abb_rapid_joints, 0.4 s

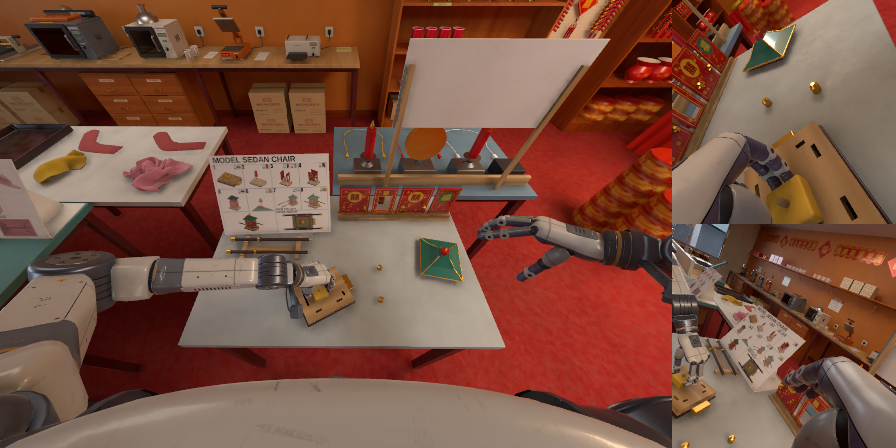R joints -30 54 42 117 117 -72 -42, 370 -351 1118, 10 47 -88, 64 64 42, 96, tips 15 -12 123, 21 106 124, 4 106 125, -13 107 122, -28 104 102. L joints 55 42 -99 112 36 -37 26, 398 52 856, 0 0 -100, -47 88 0, 39, tips 15 -19 124, 23 -73 126, 6 -73 125, -10 -42 56, -22 -42 51. Torso joints 820. Base. Head 0 51. Camera 126 0 1526, 63 0 -78, 0 -100 0
T_ROB_R: MoveAbsJ [-29.7,53.7,41.6,117.2,116.7,-71.8,-42.0], vmax, fine, tool0;
T_ROB_R: g_MoveTo 96.0;
T_ROB_R: Set_thumb [15.0,-12.1,123.0];
T_ROB_R: Set_index [21.1,105.7,124.2];
T_ROB_R: Set_middle [4.0,106.4,125.3];
T_ROB_R: Set_ring [-12.5,106.8,121.6];
T_ROB_R: Set_little [-28.1,104.4,102.2];
T_ROB_L: MoveAbsJ [54.8,42.3,-99.0,111.6,36.0,-36.7,25.5], vmax, fine, tool0;
T_ROB_L: g_MoveTo 39.2;
T_ROB_L: Set_thumb [14.9,-18.6,124.2];
T_ROB_L: Set_index [23.4,-72.7,125.6];
T_ROB_L: Set_middle [6.4,-72.9,125.4];
T_ROB_L: Set_ring [-10.5,-42.1,55.8];
T_ROB_L: Set_little [-22.2,-42.0,50.6];
Set_torso [820.1];
Set_base [0.0,0.0,0.0];
Set_head [0.1,51.3];

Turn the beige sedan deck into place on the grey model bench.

T_ROB_R: MoveAbsJ [-29.8,53.5,41.8,117.3,116.7,-71.8,-42.0], vmax, fine, tool0;
T_ROB_R: Set_thumb [14.9,-12.0,123.1];
T_ROB_R: Set_index [21.1,105.6,124.3];
T_ROB_R: Set_middle [3.9,106.3,125.3];
T_ROB_R: Set_ring [-12.6,106.7,121.6];
T_ROB_R: Set_little [-28.2,104.3,102.2];
T_ROB_L: MoveAbsJ [74.0,37.8,-119.0,103.1,81.9,-20.8,-22.9], vmax, fine, tool0;
T_ROB_L: g_MoveTo 24.2;
T_ROB_L: Set_thumb [15.9,-34.6,121.1];
T_ROB_L: Set_index [22.7,-65.0,123.4];
T_ROB_L: Set_middle [6.0,-65.1,122.8];
T_ROB_L: Set_ring [-10.7,-42.3,55.7];
T_ROB_L: Set_little [-21.5,-41.2,51.0];
Set_base [0.0,0.1,0.0];
